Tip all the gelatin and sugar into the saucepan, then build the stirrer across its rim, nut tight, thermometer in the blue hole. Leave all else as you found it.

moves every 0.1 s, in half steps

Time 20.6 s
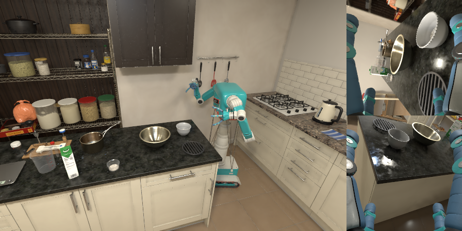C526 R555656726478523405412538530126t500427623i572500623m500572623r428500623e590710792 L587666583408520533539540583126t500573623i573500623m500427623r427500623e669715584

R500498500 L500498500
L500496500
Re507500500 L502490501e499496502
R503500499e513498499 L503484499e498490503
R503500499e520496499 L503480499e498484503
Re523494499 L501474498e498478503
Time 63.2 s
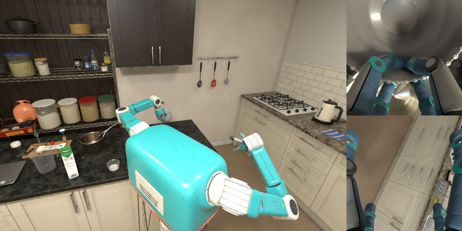C526 R606649458525563574589455508126t500427623i572500623m500572623r428500623e619669377 L482681595526593528588465534002t500507622i507500622m500491623r492500623e419638526

L586530498501540513500t499476481i468497471m498539456r537498464
L586530498500540510500t499476481i468497471m498539456r537498464
L587532497500540510500t499476481i468497471m498539456r537498464
L582534498502538511500t499476481i468497471m498539456r536498465
L570536497500532510500t499476481i468497471m498539456r536498465
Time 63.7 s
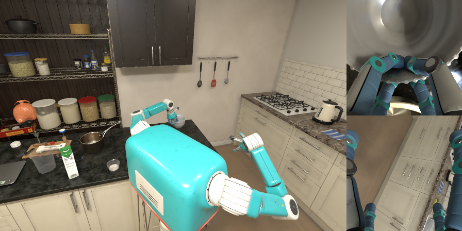C526 R606649458525563574589455508126t500427623i572500623m500572623r428500623e619669377 L506692594523596517597477498002t500507622i507500622m500491623r492500623e443646534

L552538499500524507500t499476481i468497471m498539456r536498465
L532536500502516504500t499476481i468497471m498539456r536498465
L516526499502508501500t499476481i468497471m498539456r536498464
L504512498t499476481i468497471m498539456r536498465
L499502497t499476481i468497471m498539456r536498465
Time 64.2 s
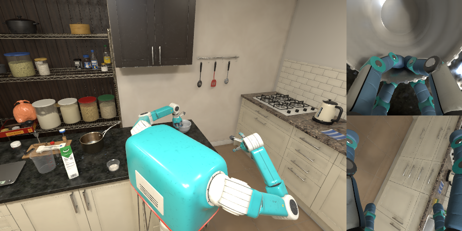C526 R606649458525563574589455508126t500427623i572500623m500572623r428500623e619669377 L515701594520597513597482485002t500507622i507500622m500491623r492500623e453650535

Lt499476481i468497471m498539455r536498465
L498496499502500497500t499476481i468497471m498539455r536498465
L498494499t499476481i468497471m498539455r536498465
Lt499476481i468497471m498539455r536498465
Lt499476481i468497471m498539455r536498465
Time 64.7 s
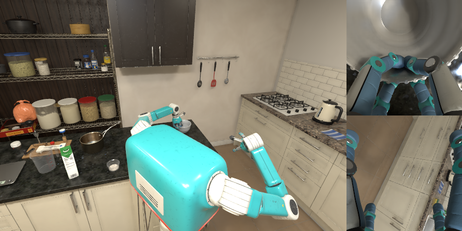C526 R606649458525563574589455508126t500427623i572500623m500572623r428500623e619669377 L515702594521597513597481485002t500507622i507500622m500491623r492500623e453650535

L499498497t499476481i468497471m498539455r536498465
L499502497499500502500t499476481i468497471m498539455r536498465
L498504496496500502500t499476481i468497471m498539455r536498465
L501504496496500502500t499476481i468497471m498539455r536497465
L501504496t499476481i468497471m498539455r536497465
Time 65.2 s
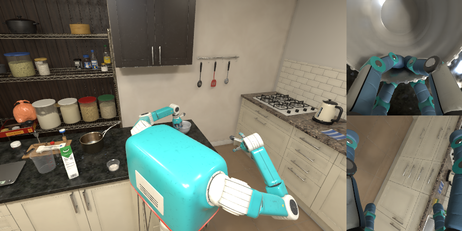C526 R606649458525563574589455508126t500427623i572500623m500572623r428500623e619669377 L515704594519598511597482485002t500507622i507500622m500491623r492500623e455650535

L499506497499500502500t499476481i468497471m498539455r536497465
L498506496499500502500t499476481i468497471m498539455r536497465
L499506497t499476481i468497471m498539455r536497465
L498506499t499476481i468497471m498539455r536497465
L498506499t499476481i468497471m498539455r536497465
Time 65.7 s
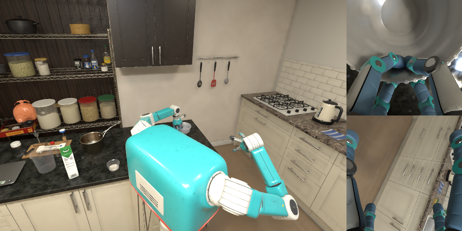C526 R606649458525563574589455508126t500427623i572500623m500572623r428500623e619669377 L515707593518598509598484485002t500507622i507500622m500491623r492500623e456651534

L499506497t499476481i468497471m498539455r536497465
L499506497t499476481i468497471m498539455r536497465
L498496499t499476481i468497471m498539455r536497465
L498494499t499476482i468497472m498539456r536498465
Lt499476481i468497471m498539455r536497465
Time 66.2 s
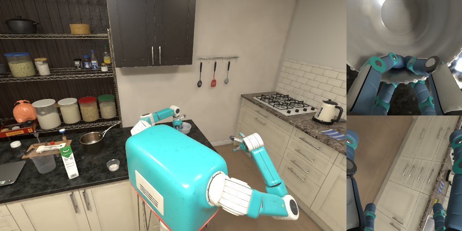C526 R606649458525563574589455508126t500427623i572500623m500572623r428500623e619669377 L515707593518598510597484485002t500507622i507500622m500491623r492500623e456652534

Lt499476481i468497471m498539455r536497465
Lt499476481i468497471m498539455r536497465
Lt499476481i468497471m498539455r536497465
L498498499500500500500t499478484i470498475m499537462r534498470
Lt500489494i485498491m499521486r518498489
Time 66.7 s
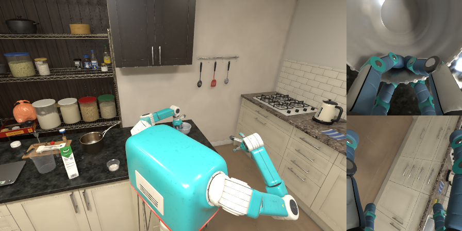C526 R606649458525563574589455508126t500427623i572500623m500572623r428500623e619669377 L515707593518598510598484485002t500507622i507500622m500491623r492500623e456652534

Lt500501500i501500500m500499500r499500500
L498498499500500500500t500502500i502500500m500498500r498500500
Lt500503500i503500500m500497500r498500500
L499496497t500503499i503500499m500497499r497500499
L499494497t500510500i510500500m500490500r491500500
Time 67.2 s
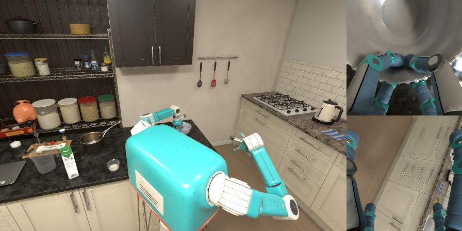C526 R606649458525563574589455508126t500427623i572500623m500572623r428500623e619669377 L515707593518598509598484485009t500510623i511500622m500488623r488500623e456652534

L497484498t500521500i521500500m500480500r481500500
L497474498t500528499i525500501m500476500r477500500
L496460495t500519500i518500501m500483500r483500500
L497446491t500508500m500491500
L503438478504500498500t500500501
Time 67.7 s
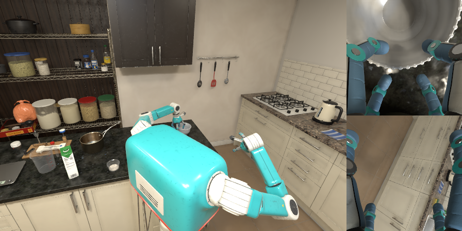C526 R606649458525563574589455508126t500427623i572500623m500572623r428500623e619669377 L514701592518598510598484485058t500537622i534500623m500466623r467500623e454648535

L512432462508500496500
L520430443509500494500
L529430430513502492500
L533430423514502490500
L533430421514502490500
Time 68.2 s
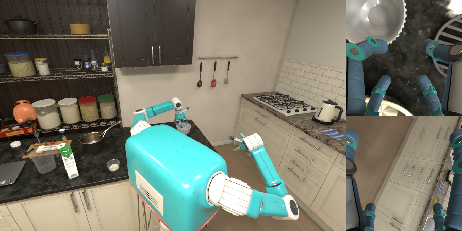C526 R606649458525563574589455508126t500427623i572500623m500572623r428500623e619669377 L522680577524595520596479482058t500536623i535500623m500464623r465500623e445643535

L530430421515502489500e488490499
L525428420515502489500
L515426421515502489500
L508424421517502490500
L501426421517502490500
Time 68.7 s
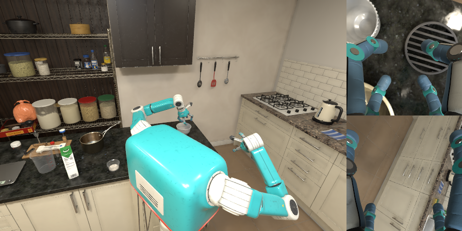C526 R606649458525563574589455508126t500427623i572500623m500572623r428500623e619669377 L528661556534588534594473477058t500536623i535500623m500464623r465500623e442638535

L497424423515502489500
L497434430514502490500
L498444443513502492500
L499460463508502496500
L499478480504500498500
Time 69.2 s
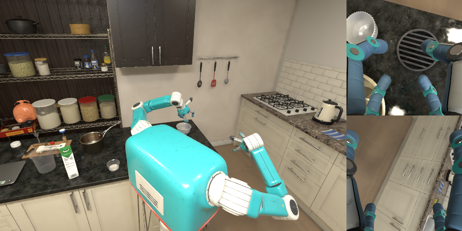C526 R606649458525563574589455508126t500427623i572500623m500572623r428500623e619669377 L529644539541580544591469472058t500536623i535500623m500464623r465500623e444631536

L500490490501500498500
hold
hold
hold
hold
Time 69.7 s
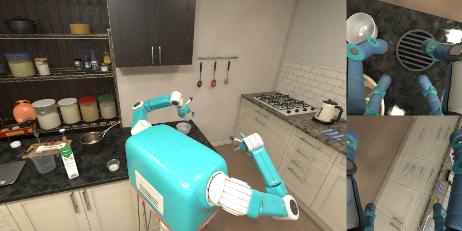C526 R606649458525563574589455508126t500427623i572500623m500572623r428500623e619669377 L529643538542579545591468472058t500536623i535500623m500464623r465500623e444631537

hold
L497498498
hold
hold
hold
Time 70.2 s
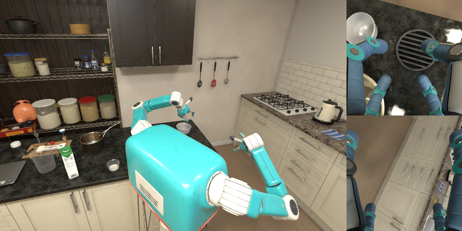C526 R606649458525563574589455508126t500427623i572500623m500572623r428500623e619669377 L528643538542579545591468472058t500536623i535500623m500464623r465500623e444631537

B500500496
B500500486
B500500472
L499496497 B500499460
R501498496 B500498451
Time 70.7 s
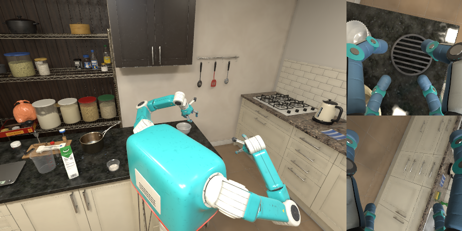C526 R608649453529563573589455503126t500427623i572500623m500572623r428500623e616669370 L535643537544579542589468467058t500536623i535500623m500464623r465500623e453631541

L504500501 B500497442
B500496434
L501498498 B500494428
B500491426
R501498498 B500489427
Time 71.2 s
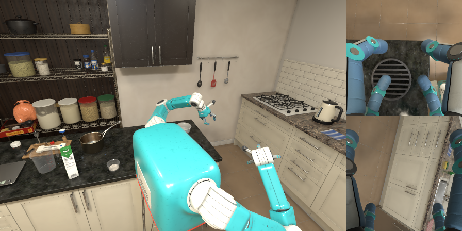C526 R617649424547562562587455479126t500427623i572500623m500572623r428500623e603669344 L569643525554579529577468444058t500536623i535500623m500464623r465500623e489631551

B500487430
B499484435
B498482442
B498480449
B498478455
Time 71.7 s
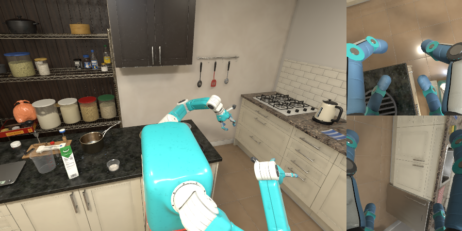C526 R619649398561562549580455459126t500427623i572500623m500572623r428500623e586669323 L597643508559579515561468427058t500536623i535500623m500464623r465500623e525631552

B499476464
R499498502 B500475473
L497498501 B500474487
B498473495
R494494501 B494473497
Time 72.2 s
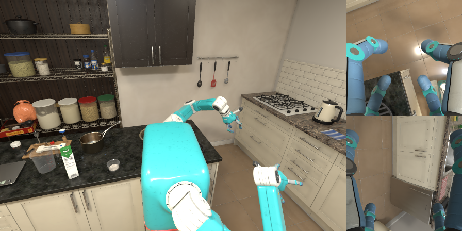C526 R618650392563563546577455455126t500427623i572500623m500572623r428500623e580669319 L602644502560579512557469424058t500536623i535500623m500464623r465500623e532631551

L493494500 B489474491
B484475482
B479476481
B474477481
B468478482
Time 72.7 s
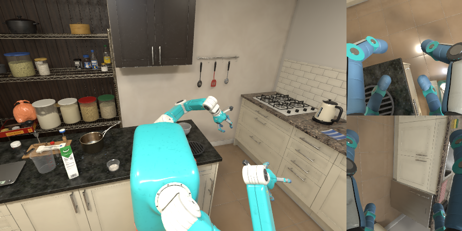C526 R606650393562563547578455457126t500427623i572500623m500572623r428500623e571669320 L587643503559579513559468426058t500536623i535500623m500464623r465500623e516631549

B463478482
B458480482
B453481483
B449482484
B445483484
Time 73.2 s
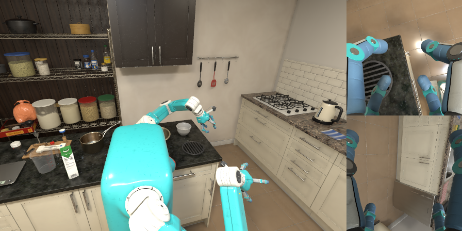C526 R580649391561563549579455458126t500427623i572500623m500572623r428500623e547669317 L559643501559579515560468427058t500536623i535500623m500464623r465500623e488631545

B441484485
B438486485
R496496502 L496496502 B435487486
B433488486
B431490486
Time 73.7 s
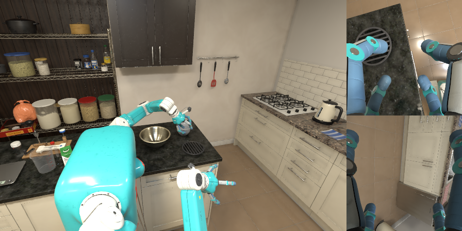C526 R545649388560563550580455461126t500427623i572500623m500572623r428500623e514669313 L521643497559579516562468428058t500536623i535500623m500464623r465500623e448631539

B430491486
L497498498 B429493487
R498498499 B429494487
B429496488
B430497489
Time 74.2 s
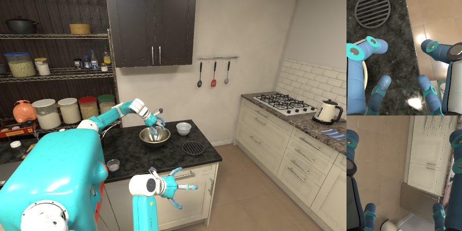C526 R506649382559562552581455462126t500427623i572500623m500572623r428500623e476669306 L479643490558579517564468430058t500536623i535500623m500464623r465500623e406631531

B431498492
B433498494
B436499496
B438499496
B441500498
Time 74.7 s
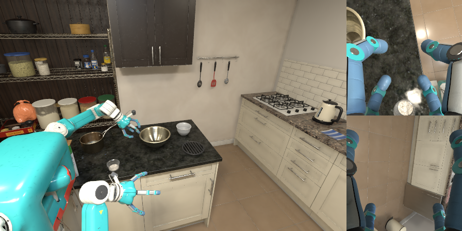C526 R470649375558562552582455463126t500427623i572500623m500572623r428500623e442669299 L442643483558579518565468431058t500536623i535500623m500464623r465500623e368631523

B445500498
B449501499
B453501499
B458501500
B463501501
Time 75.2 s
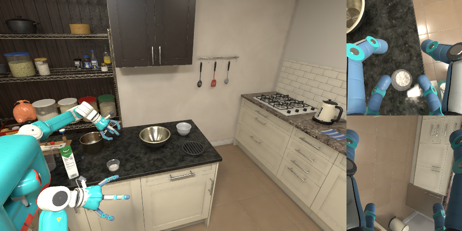C526 R443649370557562553582455464126t500427623i572500623m500572623r428500623e416669293 L414643477558579519565468431058t500536623i535500623m500464623r465500623e340631517

B468501502
B473501503
B479501503
B485502503
B491501503
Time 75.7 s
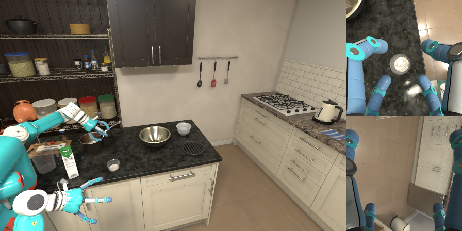C526 R430649367557562553582455464126t500427623i572500623m500572623r428500623e403669290 L401643474558579519566468432058t500536623i535500623m500464623r465500623e326631513

hold
hold
hold
hold
L496496499
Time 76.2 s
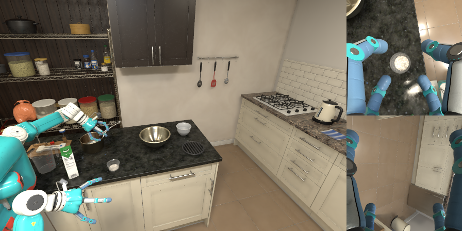C526 R430649367557563553582455465126t500427623i572500623m500572623r428500623e402669290 L400643474558579519566468432058t500536623i535500623m500464623r465500623e325631513

hold
hold
Lt500499500i499500500m500501500r501500500 B500500500
L501500498502502501500t500491500i495500500m500509500r505500500
L504504498504506501500t500490500m500510500
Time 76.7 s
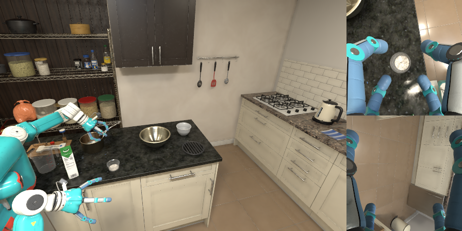C526 R430649367557563553582455465126t500427623i572500623m500572623r428500623e402669290 L400644474558579519566469431054t500534623i534500623m500466623r466500623e325631513

L514516497510514500500t500495500i495500500m500505500r505500500
L525528495516522501500t500496500i495500500m500504500r505500500
L536540493522532503500t500498500i495500500r505500500
L542546492525538503500t500497499i497500499m500503499r503500499
L541550494527540504500t500492498i490500497m500511497r510500497
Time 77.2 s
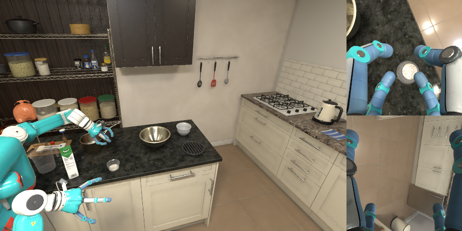C526 R430649367557563553582455465126t500427623i572500623m500572623r428500623e402669290 L408653473561577518547483413039t500526623i527500623m500474623r473500623e327635512

L537552496525540505500t500501500i498500500m500501500r502500500
L522556500522538510500t500502501i500500501m500498501r500500501
L503558507518536517500
L479562517514534526500
L461568524510532531500
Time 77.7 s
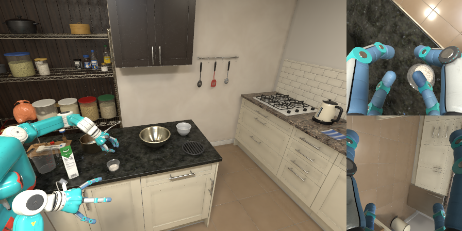C526 R430649367557563553582455465126t500427623i572500623m500572623r428500623e402669290 L411670475554583512514505401038t500526623i525500623m500475623r475500623e326639512

L455570527508532534500
L452570528508532537500
L451570525508532537500
L453568526507530536500
L460558523507526532500
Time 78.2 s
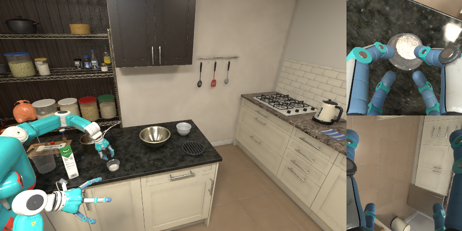C526 R430649367557563553582455465126t500427623i572500623m500572623r428500623e402669290 L398690482526597505481511402038t500526623i525500623m500474623r475500623e320639514

L466546518506520526500
L479528510503512517500
L488512507502506508500
L493504503
hold
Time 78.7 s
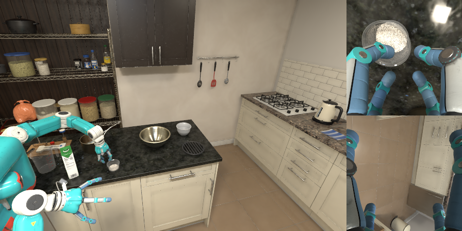C526 R430649367557563553582455465126t500427623i572500623m500572623r428500623e402669290 L392698485512599506468510406038t500526623i525500623m500474623r475500623e321640513

hold
hold
hold
hold
L501496498
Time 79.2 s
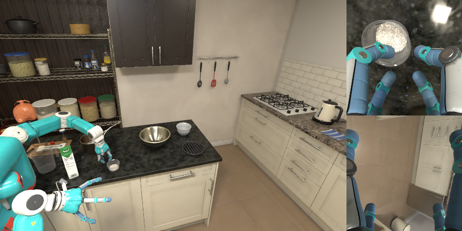C526 R430649367557563553582455465126t500427623i572500623m500572623r428500623e402669290 L392698485512599506469510406038t500526623i525500623m500474623r475500623e321641513

hold
hold
hold
L497502501
L497508501
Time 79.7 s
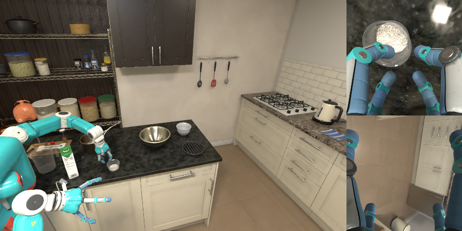C526 R430649367557563553582455465126t500427623i572500623m500572623r428500623e402669290 L393698485512599506469510406038t500526623i525500623m500474623r475500623e321641513

L498518499
L498528499500502500500
L498532499
L500530500
L502528501
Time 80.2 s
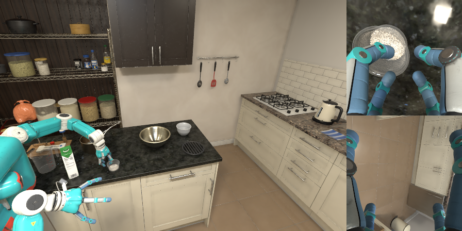C526 R430649367557563553582455465126t500427623i572500623m500572623r428500623e402669290 L393706485512599506468510406038t500526623i525500623m500474623r475500623e321644512

L503524502
L500520500
L497520501
L496516499
L497512498
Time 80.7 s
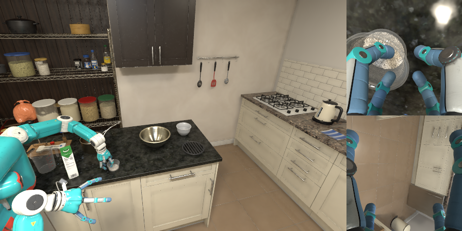C526 R430649367557563553582455465126t500427623i572500623m500572623r428500623e402669290 L393713485512599506468510406038t500526623i525500623m500474623r475500623e321648512

L497508498
L498504499
hold
hold
Lt500495500i496500500m500504500r504500500
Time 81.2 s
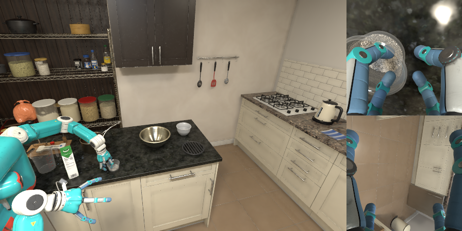C526 R430649367557563553582455465126t500427623i572500623m500572623r428500623e402669290 L393715485512599506468510406038t500526623i525500623m500474623r475500623e321648511

Li495500500m500505500r505500500
Lt500494500i495500500m500505500r505500500
Lt500494500i495500500m500505500r505500500
Lt500494500i495500500m500505500r505500500
Lt500494500i495500500m500505500r505500500
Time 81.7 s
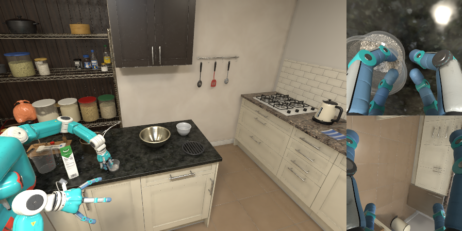C526 R430649367557563553582455465126t500427623i572500623m500572623r428500623e402669290 L393715485512599506468510406023t500517623i519500623m500481623r481500623e321648511

Lt500494500i494500500m500505500r505500500
Lt500494500i494500500m500505500r505500500
Lt500494500i494500500m500505500r505500500
Lt500494500i494500500m500506500r506500500
Lt500499500i493500500m500506500r506500500
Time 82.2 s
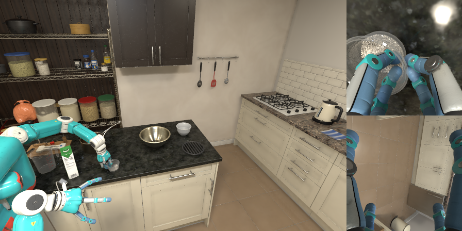C526 R430649367557563553582455465126t500427623i572500623m500572623r428500623e402669290 L393714485512599506468510406009t500509624i513500624m500487624r488500624e321648511

Lt500500499i492500499m500506500r506500500
Li491500498m500501499r506500499
Lt500491496i488500494m500510495r509500495
Lt500480488i474500481m500525482r524500482
Lt500471479i463500466m500536468r535500467
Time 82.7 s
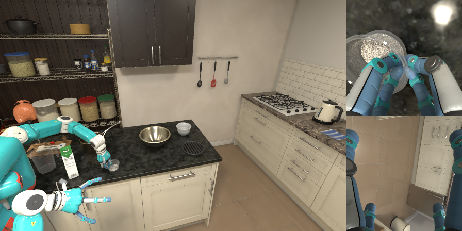C526 R430649367557563553582455465126t500427623i572500623m500572623r428500623e402669290 L393714485512599506468510406006t500509624i509500625m500490624r492500624e321648511

Lt500470475i462500461m500537463r537500462
L498494499i463500463m500536465r536500464
L498490499t500471476i464500464
L498482499
L499472502
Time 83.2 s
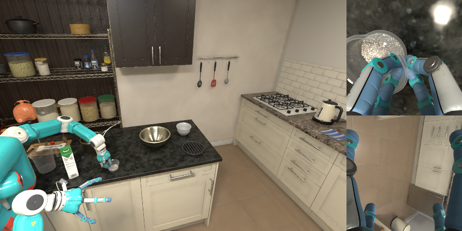C526 R430649367557563553582455465126t500427623i572500623m500572623r428500623e402669290 L392714485512599506468510406002t500508623i507500623m500492623r493500623e321648512

L497464505498496499500
L493458510498494499500
L485456521500488500500
L478454536500482500500
L472454548500476500500
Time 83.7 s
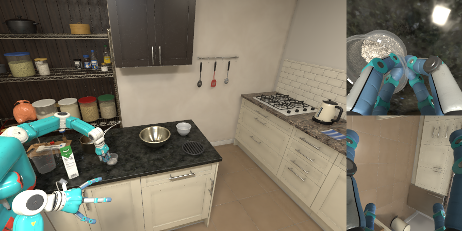C526 R430649367557563553582455465126t500427623i572500623m500572623r428500623e402669290 L390702490512599507476509403002t500508623i507500623m500492623r493500623e317641514

L468454558500472500500
L465456561500470500500
L465458561500470500500i464501464m499536465r536501463
L465460561502472501500
L463464562502474501500
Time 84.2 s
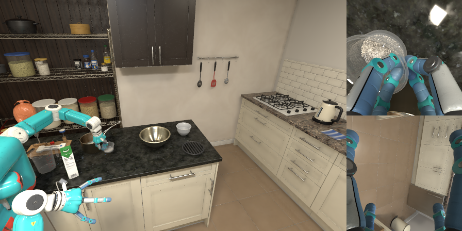C526 R430649367557563553582455465126t500427623i572500623m500572623r428500623e402669290 L381691507510599510504509401002t500508623i507500623m500492623r493500623e305628516

L459468564500476500500
L458472565500476500500
L456474564500476500500t499471476i464501465m499536465r536501463
L456474564500478500500t499471476i464501464m499536465r536501462
L458472565502478501500t499471476i464501464m499536465r536501462
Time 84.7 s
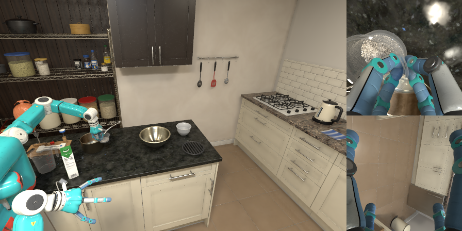C526 R430649367557563553582455465126t500427623i572500623m500572623r428500623e402669290 L369684525507599511526509404002t500508623i507500623m500492623r493500623e294616515

L460474562502478501500t499471476i464501464m498536465r536501462
L464478553500482500500t499471476i464501465m498536465r536501463
L471482543501486498500t499471476i464501465m498536465r536501462
L482488526501490498500t499471476i464501465m498536465r536501462
L491492513500494500500t499471476i464501465m498536465r536501462
